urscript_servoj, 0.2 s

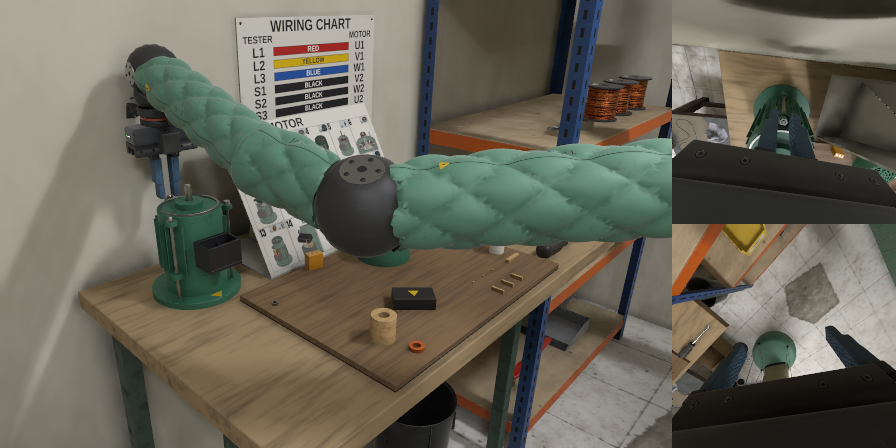R joints 86 53 -61 112 -82 115 -119, 686 -276 1133, 0 0 -100, 0 -100 0, 110. L joints 65 73 -44 56 71 -103 -1, 690 979 974, 0 0 -100, 37 -93 0, 16. Torso joints 583. Base. Camera -301 958 1296, 89 -27 -38, -29 -96 0
servoj([1.5069, 0.9204, -1.0571, 1.9571, -1.4292, 2.0089, -2.0842]) # right
rq_move(0) # right
servoj([1.1365, 1.2800, -0.7625, 0.9707, 1.2434, -1.8042, -0.0181]) # left
rq_move(218) # left
set_torso([0.583])
set_base([0.000, 0.000, 0.0000])

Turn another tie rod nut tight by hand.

servoj([1.1146, 1.2738, -0.7233, 0.9665, 1.2232, -1.8143, 0.4149]) # left
set_base([0.000, 0.000, -0.0001])
